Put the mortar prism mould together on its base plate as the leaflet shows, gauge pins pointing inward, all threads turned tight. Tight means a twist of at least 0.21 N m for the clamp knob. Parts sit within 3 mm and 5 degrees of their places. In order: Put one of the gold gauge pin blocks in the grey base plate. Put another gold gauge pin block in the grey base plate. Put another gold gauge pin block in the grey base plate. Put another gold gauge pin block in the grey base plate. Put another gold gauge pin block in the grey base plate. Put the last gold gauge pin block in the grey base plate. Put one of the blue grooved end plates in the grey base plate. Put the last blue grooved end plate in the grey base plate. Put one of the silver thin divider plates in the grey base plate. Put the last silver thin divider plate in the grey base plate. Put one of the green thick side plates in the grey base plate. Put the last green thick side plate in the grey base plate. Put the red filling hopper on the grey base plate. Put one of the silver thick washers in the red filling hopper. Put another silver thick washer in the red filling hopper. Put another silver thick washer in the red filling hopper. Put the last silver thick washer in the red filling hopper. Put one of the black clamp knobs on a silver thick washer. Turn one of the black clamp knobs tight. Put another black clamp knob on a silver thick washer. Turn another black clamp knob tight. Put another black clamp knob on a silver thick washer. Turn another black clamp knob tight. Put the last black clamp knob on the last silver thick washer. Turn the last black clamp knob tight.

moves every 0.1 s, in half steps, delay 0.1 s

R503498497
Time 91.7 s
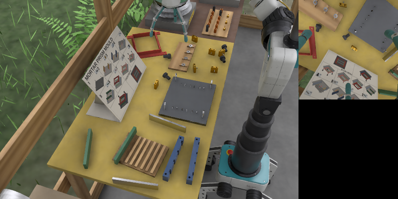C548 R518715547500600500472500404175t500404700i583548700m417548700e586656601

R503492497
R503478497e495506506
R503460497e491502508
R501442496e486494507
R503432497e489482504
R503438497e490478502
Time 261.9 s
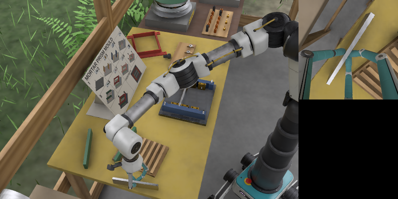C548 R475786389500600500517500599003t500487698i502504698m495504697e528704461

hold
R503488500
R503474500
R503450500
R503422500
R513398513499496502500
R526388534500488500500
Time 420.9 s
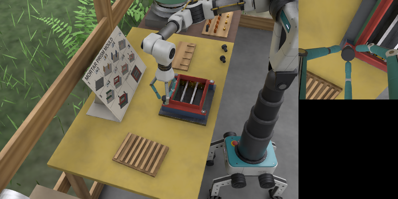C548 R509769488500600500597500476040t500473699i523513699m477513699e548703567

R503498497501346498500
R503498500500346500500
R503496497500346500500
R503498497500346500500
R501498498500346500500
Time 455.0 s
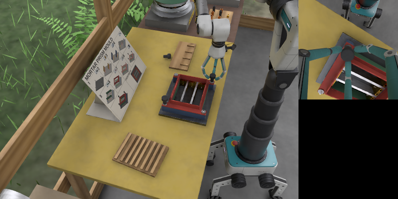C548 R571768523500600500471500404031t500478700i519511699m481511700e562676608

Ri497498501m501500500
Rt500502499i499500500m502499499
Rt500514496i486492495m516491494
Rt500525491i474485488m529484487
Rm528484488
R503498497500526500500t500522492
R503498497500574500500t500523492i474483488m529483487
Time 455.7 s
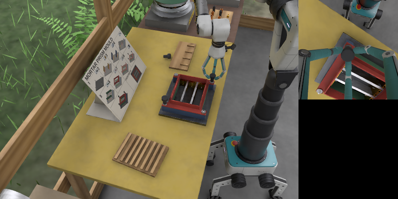C548 R571768523500600500472500404025t500480699i515510699m484510699e562676608

R503498497500618500500i474484488m528482487e510516510
R503498497500642500500t500526491i470482486m531480485
R503498497502652501500t500521493i475485489m526482488
R503498497502654501500t500524492i472483487m530480486e508520509
R503498497502656501500t500527490i468481484m533478484
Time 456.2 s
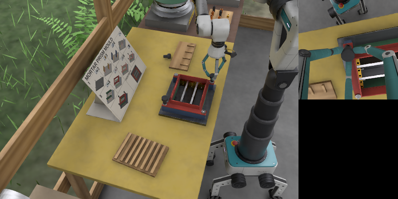C548 R571768523500600501409500459025t500481699i516509699m484510699e563680609

R503498497499656502500t500524492i472483487m529480486
R503498497499656502500t500527490i468481484m533478483
R504498495499656502500t500525491i470482486m531479485e514524514
R504498495500656500500t500526490i468480484m533477483
R504498495500656500500t500529489i465478482m536475481
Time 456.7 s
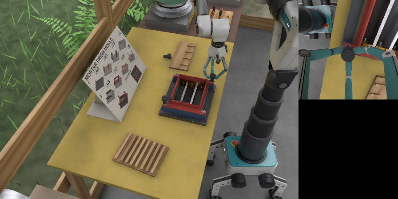C548 R571768523500600501423500564025t500481698i515510699m484511699e564685610

R504498495500656500500
R504498495500656500500e514522511
R504498495500656500500
R504498495502656501500
R504498495500656503500
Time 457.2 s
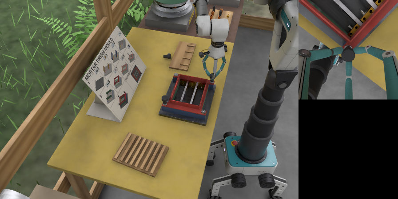C548 R571768523501600500523500597024t500481698i516510699m484511699e565690610

R504498495500656503500
R504498495499656502500e517524511
R502498494499656502500
R502498494500656500500i464479481m534474481
R502498494500656500500
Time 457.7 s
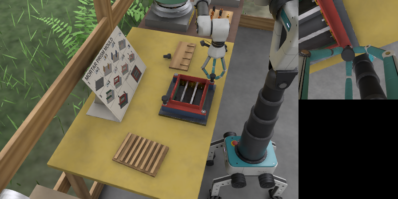C548 R571768523500600500598500522024t500481698i516509699m485511699e567696611

R502498494500656500500e516526508
R501498496500656503500
R501498496500656503500
R501498496502656501500
R501498496500630500500
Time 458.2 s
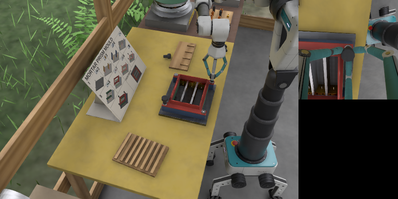C548 R571769523500600500562500422024t500481698i516509699m485510699e569702611

R501498496500582500500e511512506
Rt500526491i467482484m530476484
R503498497t500528490i465481483m532475483
Rt500529489i464480481m534474481
Rt500527491i467482484m531477484
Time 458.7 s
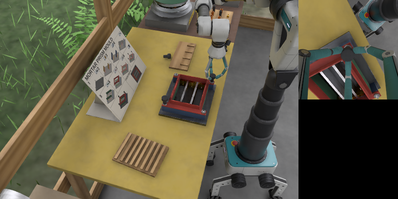C548 R571769523500600500520500402024t500480699i515509699m484509699e571705610

Rt500521493i474485488m525481488
Rt500507498i491495497m509493497
Rt500499500i501500500m499500500
Rt500499500i501501500m499501500
Rt500499500i501501500m499501500
Rt500499500i501501500m499501500
Rt500496500i505503500m495503500
Rt500495500
Rt500497500
hold
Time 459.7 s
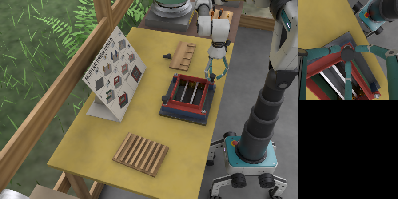C548 R571769523500600500520500402039t500473699i522513699m478513699e571705610

R503498497500492500500
R503498497500452500500i501500500
R501498498500404500500
R501498498500368500500
R501498498500352500500e495464509
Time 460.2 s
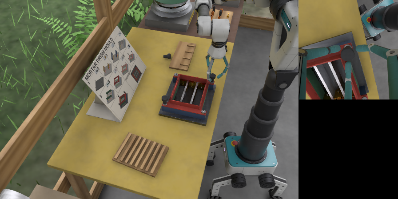C548 R571769523500600500550500414041t500473699i523513699m477514699e570704610

R501498498500346500500
R503498497500344500500
R503498497500344500500
R503498497500344500500e495468506
R503498497500344500500
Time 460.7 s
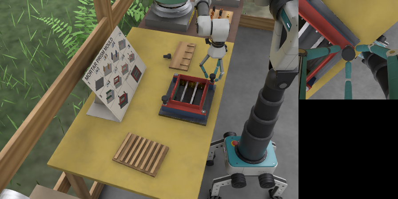C548 R571769523500600500600500505041t500473699i523513699m477514699e568698611

R503498497500344500500
R501498498500344500500
R501498498501344498500e495468506
R501498498500344500500
R503498497500344500500
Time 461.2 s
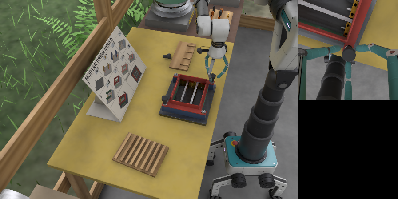C548 R571769523500600500539500592041t500473699i523513699m477514699e566692611

R503498497500344500500
R503498497500344500500e497474503
R501498498501346498500
R501498498501346498500
R501498498500344500500e499470504
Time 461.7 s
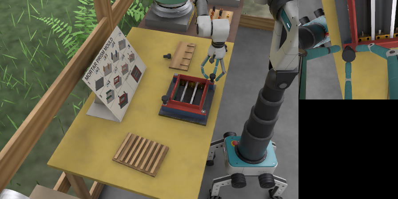C548 R571769523500600501434500576041t500473699i523513699m477514699e564686610

R503498497500344500500
R503498497500344500500
R503498497501344498500
R503498497501344498500
R503498500501344498500e499470502
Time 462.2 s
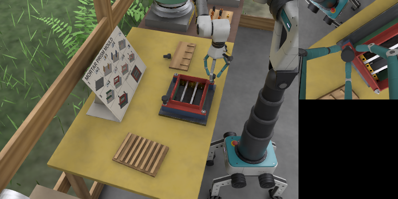C548 R571769523500600501403500474041t500473699i523513699m477514699e563681609

R501498498500344500500
R501498498500352500500t500502500i498499500m502499500
R501498498500394500500t500504500i497498500m504497500
R501498498500442500500
Rt500504500i497498500m504498500
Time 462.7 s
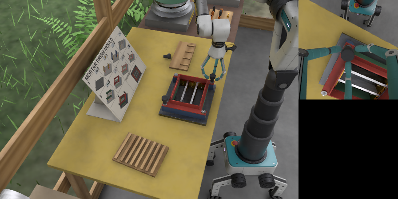C548 R571769523499600500467500406035t500476699i521512699m480512699e562676608

Rt500504500i497499500m504498500
Rt500504500i497499500m504498500
R503498497t500499500i497499501m500499500
Ri497498501m499500500
Rt500506498i494497498m508496497
Rt500518495i481489492m522488492
R501498498500508500500t500523492i474485488m528484488
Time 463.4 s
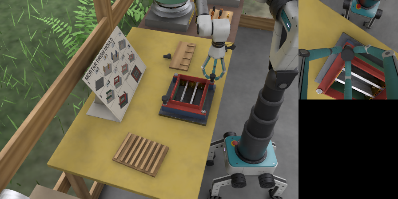C548 R571768523499600500472500404028t500478699i517510699m483510699e562676608

R503498497500550500500t500521493
R503498497500596500500
R503498497500632500500e509520508
R503498497500648500500t500523492i471485487m529481486
R503498497500654500500t500520493i474487489m526483488
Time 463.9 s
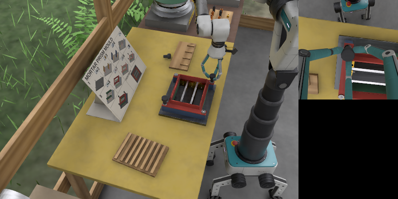C548 R571769523500600500427500432025t500480698i516509699m484510699e562678609

R503498497500656500500t500521493i473486488m528482487e511520512
R504498495500656500500t500524492i469484486m531480485
R504498495502656501500t500521493i473486488m528482487
R504498495502656501500t500524492i470484486m532480485
R504498495500656500500t500526490i466481483m535477482
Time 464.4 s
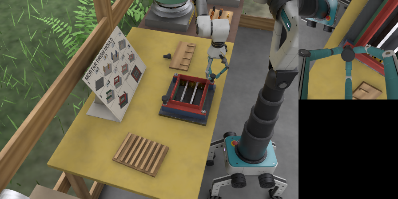C548 R571769523500600501406500535025t500481698i516509699m484510699e563683609

R503498497499656502500t500528490i464480482m537476481e516522516
R503498497499656502500
R503498497499656502500t500527490
R503498497500656500500m536476481
R503498497500656500500
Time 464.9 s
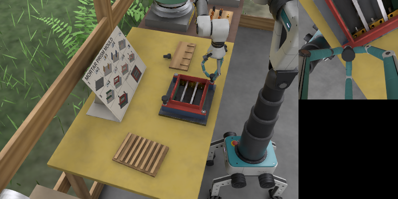C548 R571769523500600500490500600025t500481698i516509699m484511699e565688610

R503498497500656500500e515524507
R504498495502656501500
R504498495502656501500i463482482m536475481
R504498495502656501500
R504498495499656502500e516524508
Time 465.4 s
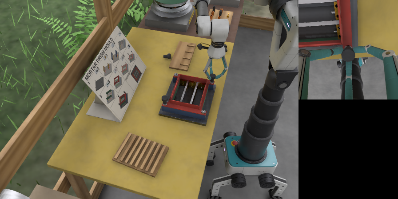C548 R571769523500600500585499553025t500481698i516509699m485511699e567694611

R503498497499656502500
R503498497499656502500
R504498495500656500500
R502498494502656501500e512528502
R502498494502656501500
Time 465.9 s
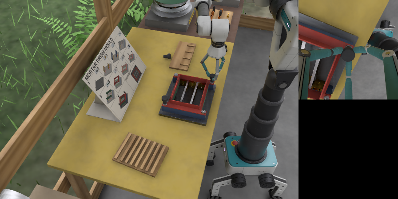C548 R571769523500600500585500447025t500481698i516509699m484510699e569700611

R501498496502648501500
R503498497500606500500
R503498497500558500500i463483483
hold
hold
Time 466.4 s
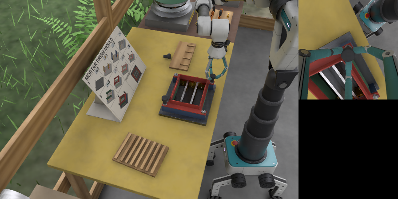C548 R571769523500600500522500402025t500481698i516509699m484510699e571706610

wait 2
Rt500514496i481491493m519487493
Rt500499500i500500501m500500501
Ri501500500m499500500
Rt500499500i501501500m499501500
Rt500499499i501501499m499501499
Rt500498500i502502500m498501500
Rt500497500i503502500m497502500
hold
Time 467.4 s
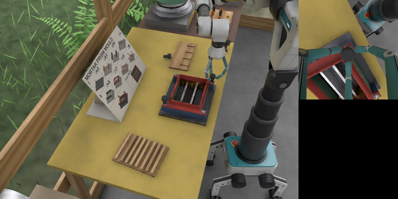C548 R571769523500600500520500402032t500477698i519511699m481512699e571706610

Ri503502500m497502500
Rt500499501m498501500
R501498498500474500500t500499501i502501500
R503498497500428500500m499500500e500478510
R503498497500384500500t500499500
R501498496500358500500
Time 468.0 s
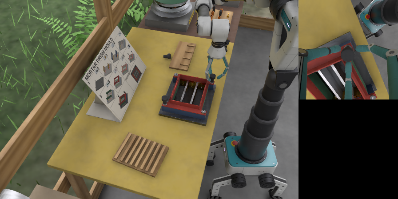C548 R571769523500600500534500406040t500474699i523513699m477514699e571705611

R501498498500348500500
R501498498500346500500e495466509
R501498498500344500500
R503498497500344500500
R503498497500344500500
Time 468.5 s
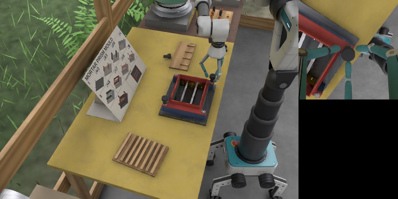C548 R571769523500600500599500483041t500473699i523513699m477514700e568698611

R503498497500344500500e495466506
R503498497501344498500
R501498498500344500500
R501498498500346500500
R503498500500346500500
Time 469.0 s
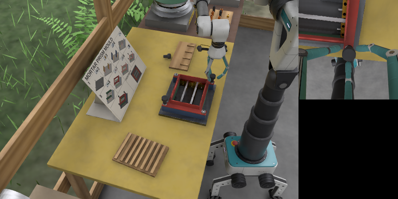C548 R571769523500600500558500581041t500473699i523513699m477514700e566692610

R503498497500344500500e496470502
R503498497501344498500
R503498497501344498500
R501498498501344498500
R501498498500344500500e499472504
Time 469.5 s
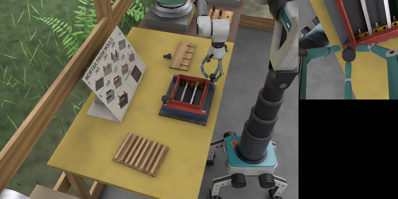C548 R571769523500600501453500588041t500473699i523513699m477514700e564687610

R501498498500344500500
R503498497500346500500
R503498497501346498500
R503498497501344498500e497472500
R503498497501344498500
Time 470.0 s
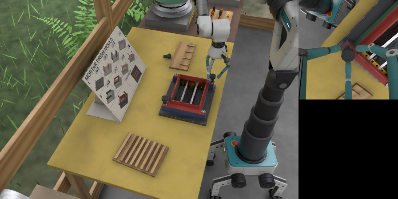C548 R571769523499600501400499497041t500473699i523513699m477514700e563682609

R501498498500344500500
R501498498500344500500
R501498498500372500500t500505500i496498500m504497500
R503498497501418498500
Ri496498500m504497500
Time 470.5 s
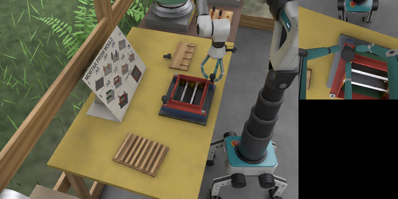C548 R571769523499600500456500410039t500474699i522513699m478513699e562677608

Rt500504500i496498500m504498500
R501498498t500500501i496498500m504498500
Rt500499500i496498500m501500500
Rt500502499i500499500m502499499
Rt500514496i486492495m515491495
Rt500522493i475485489m526485489
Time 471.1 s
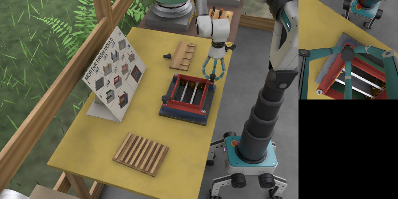C548 R571769523500600501472500404029t500478699i517510700m482510700e562676608

Rt500522492i473484488m527484488
R503498497500526500500e505496509
R503498497500574500500
R503498497499618502500
R503498497500644500500i474485489
R503498497502652501500t500522493i472484488m528483488
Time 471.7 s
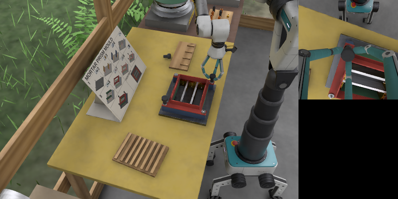C548 R571769523500600500442500418025t500480699i516510699m484510699e562677608

R503498497500654500500t500520494i474485489m526484489e511522509
R503498497502656501500t500523492i471482486m530481486
R503498497499656502500t500520494i474484489m526483489
R503498497499656502500t500523492i471482486m530481486
R504498495500656500500t500526491i467481484m533479484e513522513
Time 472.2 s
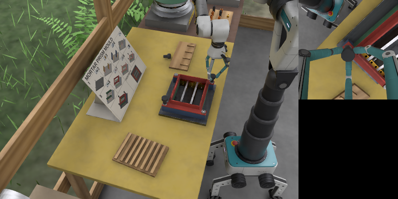C548 R571769523500600501401500514025t500481699i515510699m484510699e563682609

R504498495500656500500t500523492i470483486m530481486
R504498495500656500500t500525491i467480484m533479484
R503498497502656501500t500528489i464478481m536476481
R504498495502656501500
R504498495502656501500i463478481e512526510
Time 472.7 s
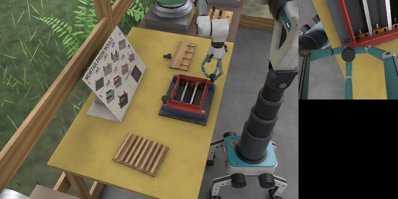C548 R571769523500600500469500595025t500481698i515510699m484511699e565688610

R504498495499656502500
R503498497499656502500t500527490i464479482
R503498497499656502500e518526510
R504498495500656500500
R502498494500656500500i463478481
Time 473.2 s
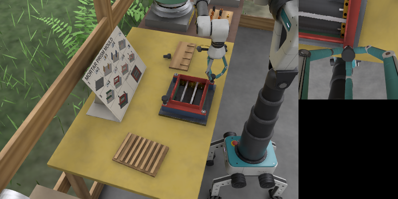C548 R571769523500600500572500569024t500481698i516510699m485511699e567694611

R504498495500656500500e515524507
R503498497502656501500i463479482
R502498494502656501500
R501498496502656501500
R501498496500656503500i462479481e516528508
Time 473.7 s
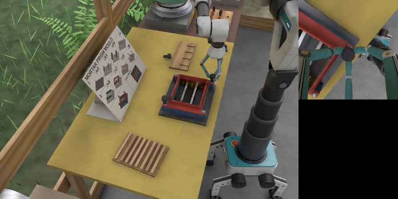C548 R571769523500600500594500466024t500481698i516510699m485510699e569700611

R503498497500656503500
R503498497499630502500t500524491i466481483m532479484
R501498496500582500500t500526491i464481483m534478483
Rt500528489i463480481m536477481
Rt500521493i471485487m528482487
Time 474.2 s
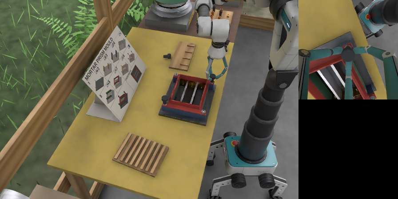C548 R571769523500600500525500403025t500481698i515510699m484510699e571706611

hold
R503498497t500524492i468483485m531480485
Rt500519494i474486489m525484489
Rt500507498i491495497m509495497
Rt500499500i501500500m500501500
Rt500499500i501501500m499501500
Rt500499500i501501500m499501500
Rt500498500i501501500m498501500
